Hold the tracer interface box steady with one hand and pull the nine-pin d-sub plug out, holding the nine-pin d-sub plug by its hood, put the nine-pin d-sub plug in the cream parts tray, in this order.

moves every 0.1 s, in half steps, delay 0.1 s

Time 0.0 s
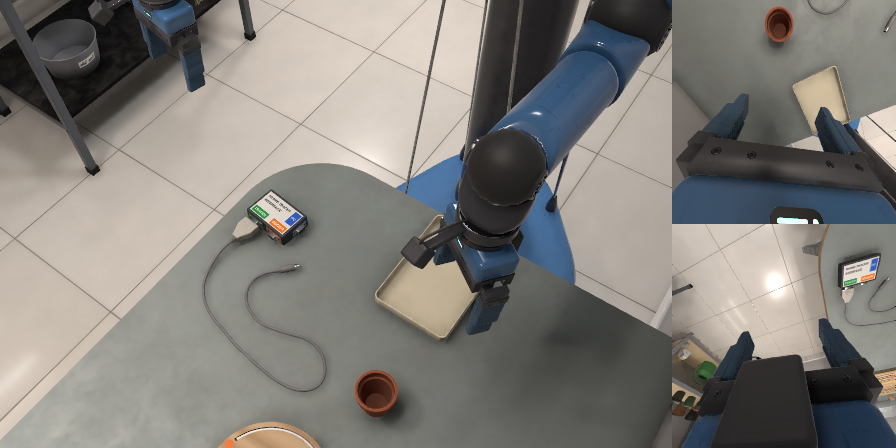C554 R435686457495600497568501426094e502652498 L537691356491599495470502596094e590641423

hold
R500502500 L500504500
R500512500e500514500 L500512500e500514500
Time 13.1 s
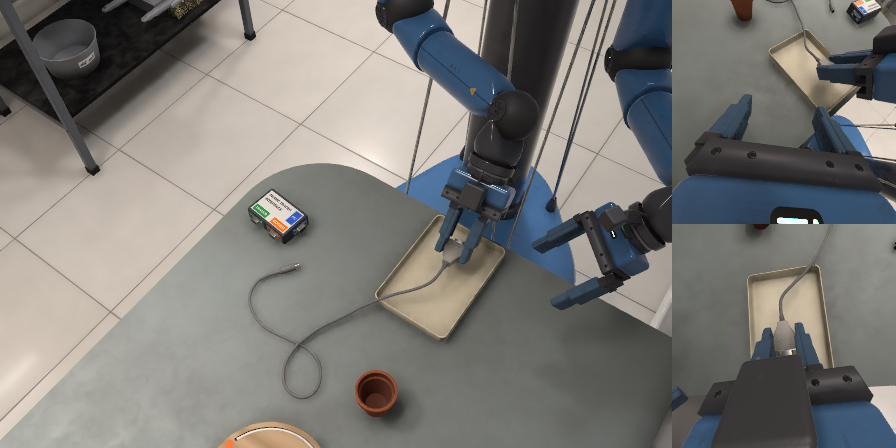C554 R541730395463574444416500555031e527692500 L573719379427568492489500599086e619693463

R500504500
R499522502
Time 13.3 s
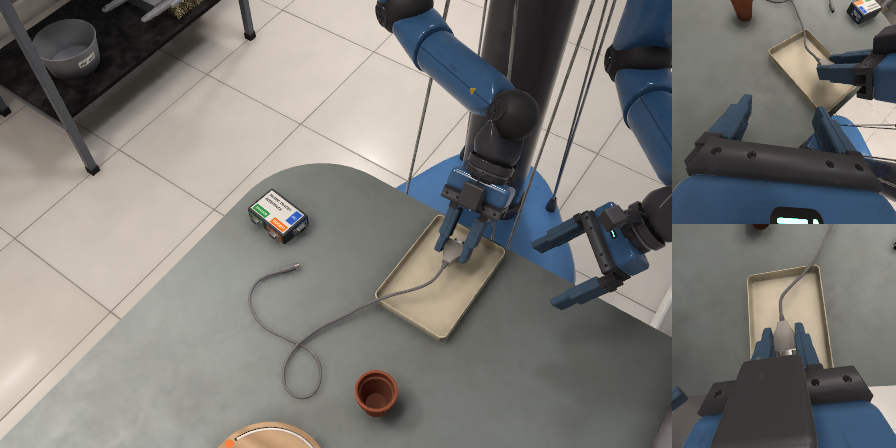C554 R541730395463574444416500555031e527692500 L573719379427568492489500599086e619693463

R496538502
R497536501
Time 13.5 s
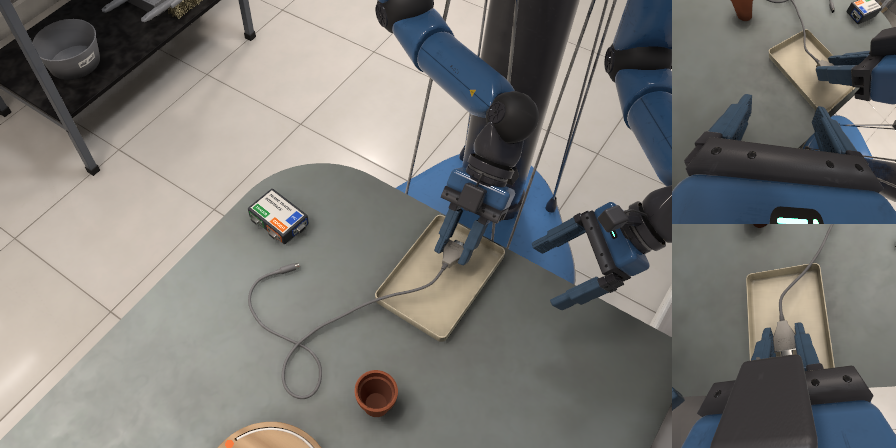C554 R541732395463574444416500555031e527692500 L573719379427568492489500599086e619693463

R500522500
R502510501
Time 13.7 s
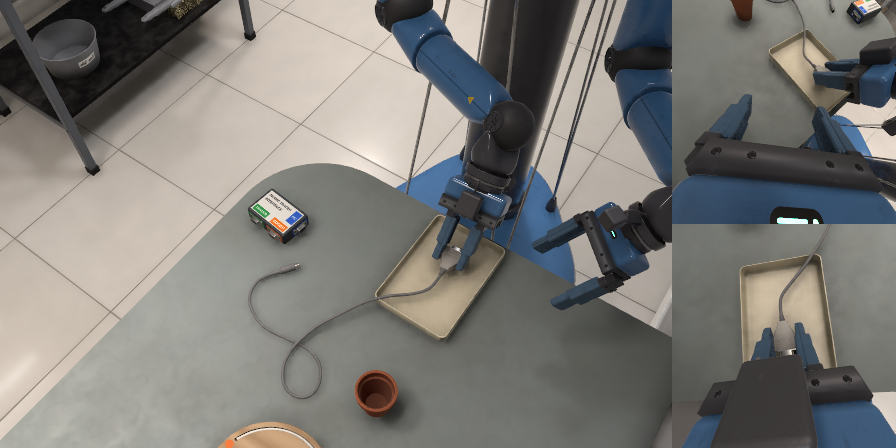C554 R541737395463574444416500555031e527692500 L573719379427568492489500599086e619693463

hold
hold
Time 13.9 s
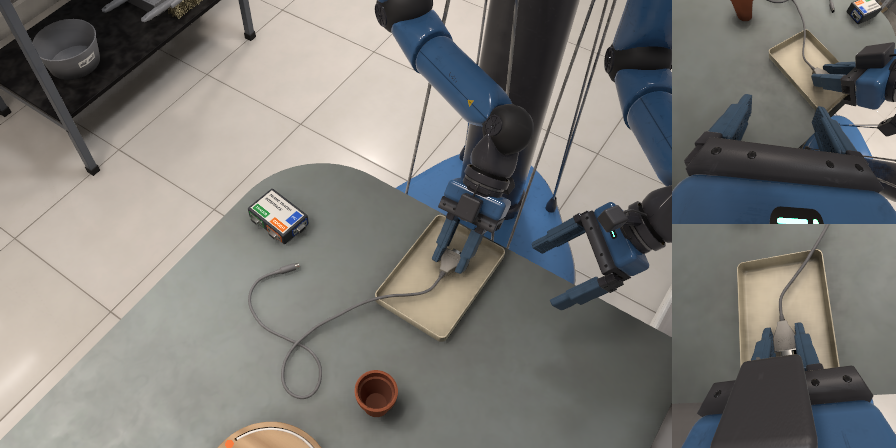C554 R541738396463574444416500555031e527692500 L573719379427568492489500599086e619693463

R500498500500500500519
hold
hold
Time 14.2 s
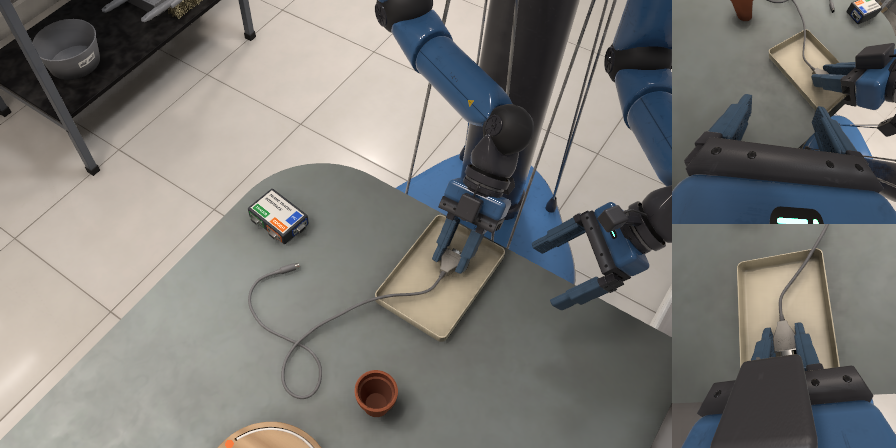C554 R541738396463574444416500555031e527692500 L573719379427568492489500599086e619693463

R500500500
hold
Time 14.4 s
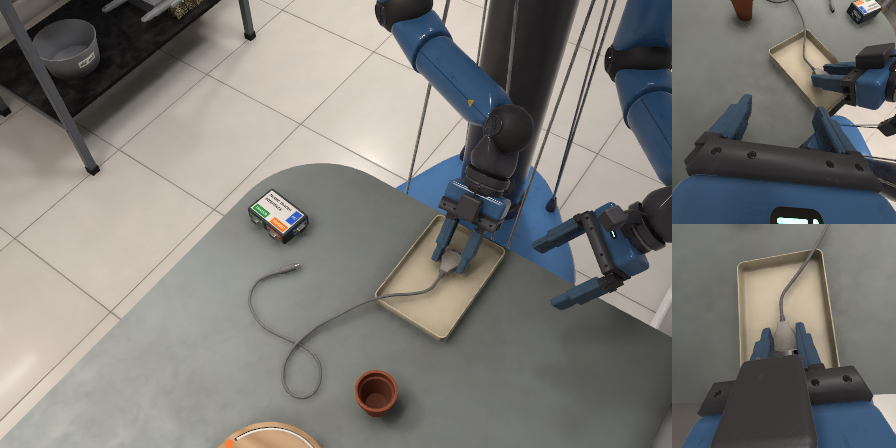C554 R541738396463574444416500555041e527692500 L573719379427568492489500599086e619693463

hold
R500498500
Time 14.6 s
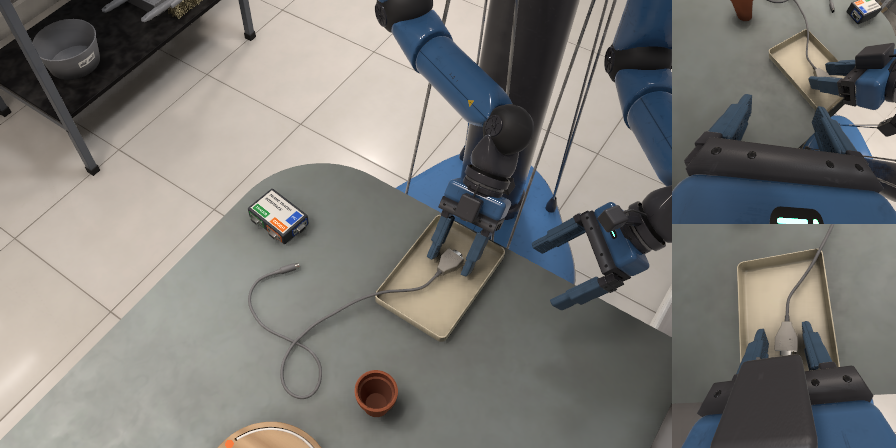C554 R541738396463574444416500555050e527692500 L573719379427568492489500599086e619693463

R500492500
R500482500
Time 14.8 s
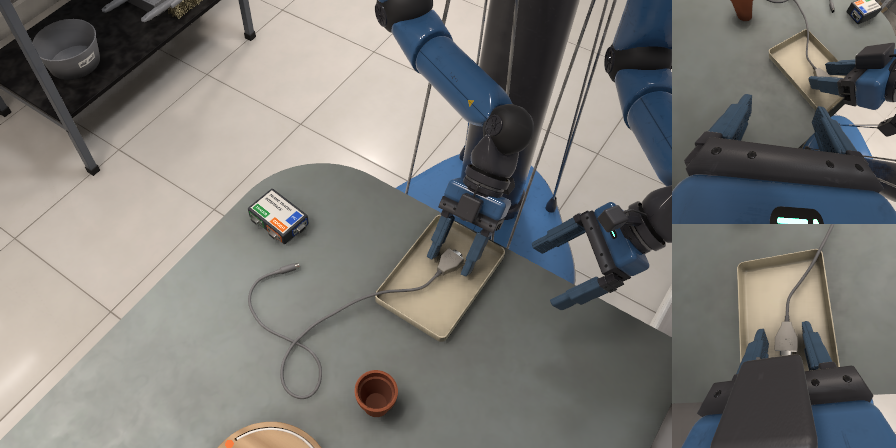C554 R541738396463574444416500555050e527692500 L573719379427568492489500599086e619693463

R502458504
R505432511
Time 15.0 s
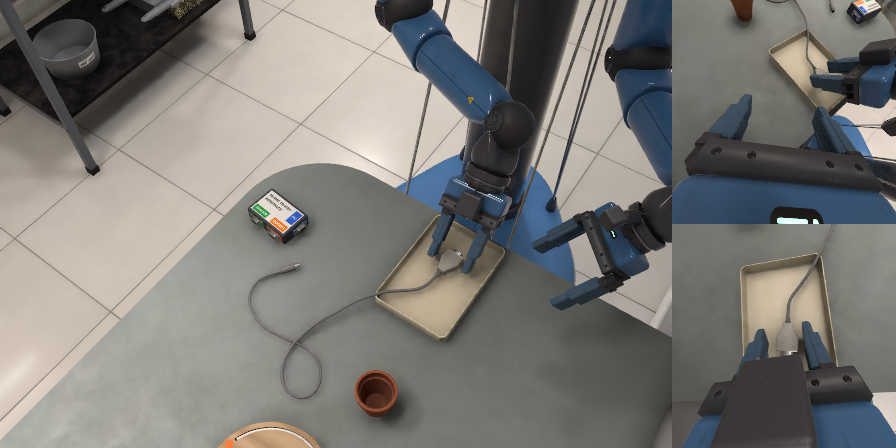C554 R541735396463574444416500555050e527692500 L573719379427568492489500599086e619693463

R510420514
R512422515
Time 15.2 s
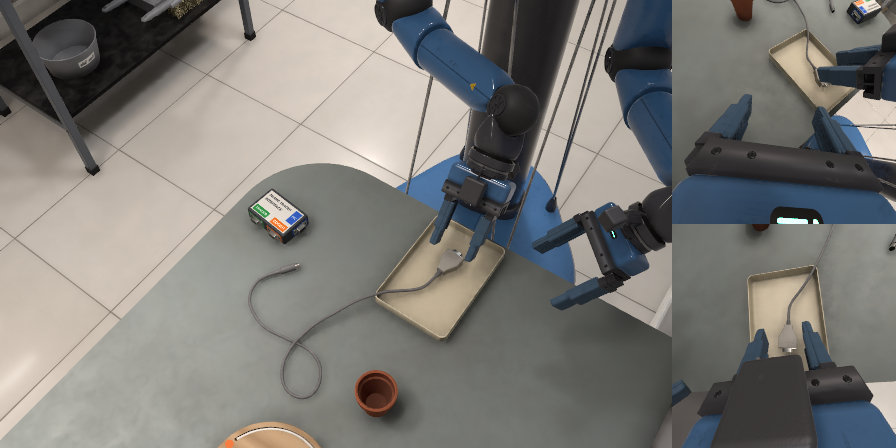C554 R542726397463574444416500555050e527692501 L573719379427568492489500599086e619693463

R510440514
R508462510
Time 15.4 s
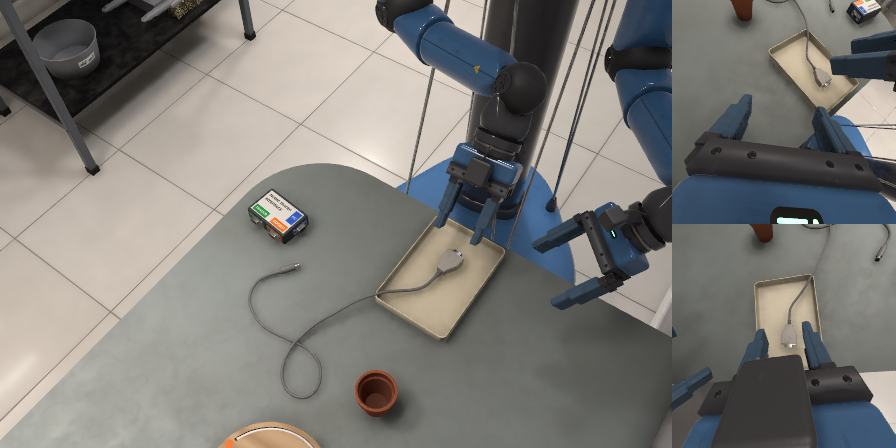C554 R543718399464574444416500555050e527692501 L573719379427568492489500599086e619693463

R504482505
hold
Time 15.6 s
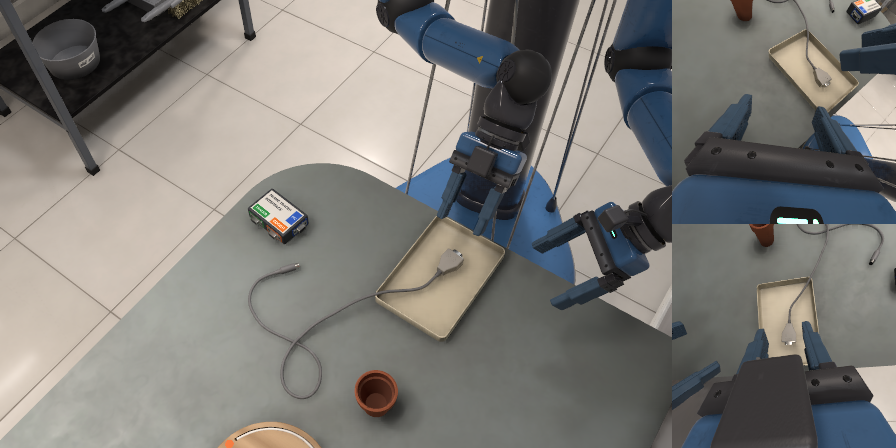C554 R544715400463574444416500555050e528692500 L573719379427568492489500599086e619693463

hold
hold
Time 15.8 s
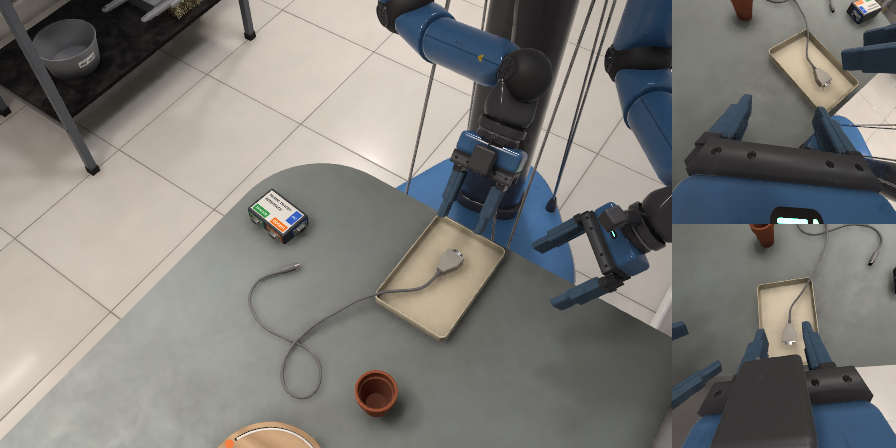C554 R544715400463574444416500555050e528692500 L573719379427568492489500599086e619693463

hold
hold
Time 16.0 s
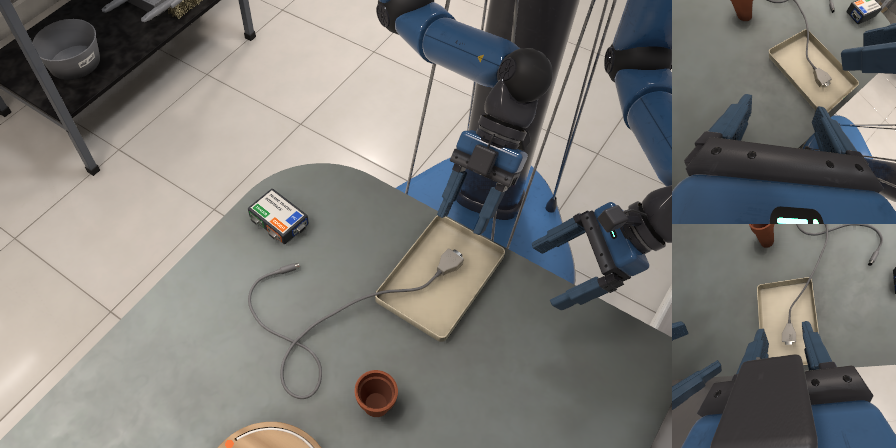C554 R544715400463574444416500555050e528692500 L573719379427568492489500599086e619693463

hold
hold
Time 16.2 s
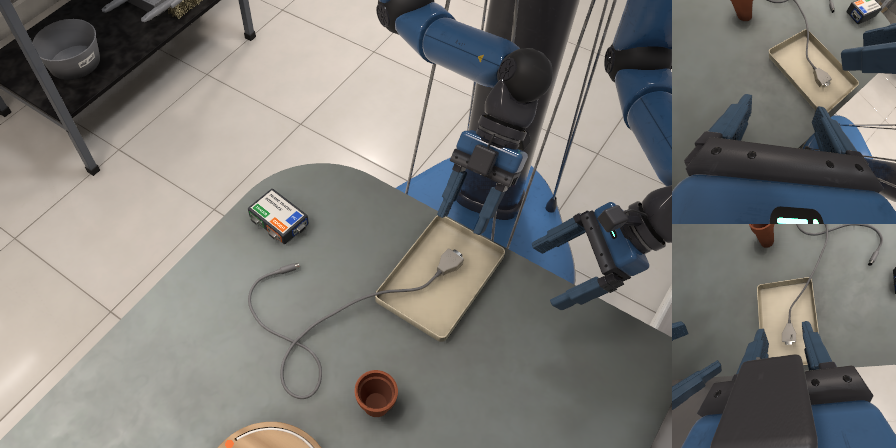C554 R544715400463574444416500555050e528692500 L573719379427568492489500599086e619693463

hold
hold
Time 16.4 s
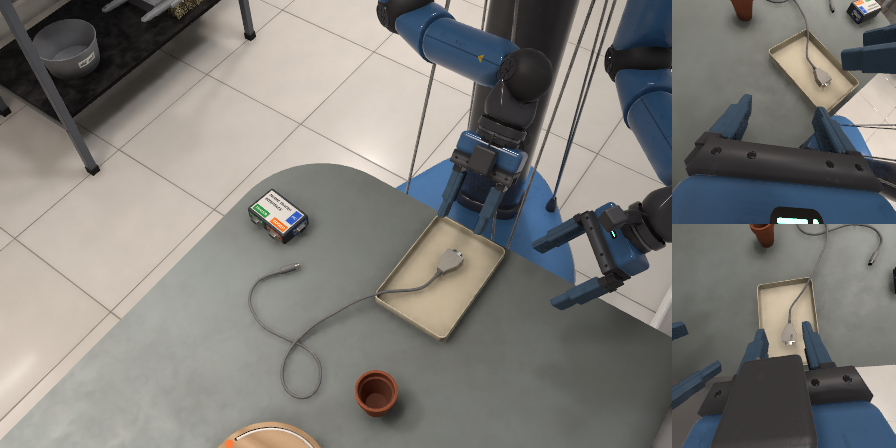C554 R544715400463574444416500555050e528692500 L573719379427568492489500599086e619693463

done
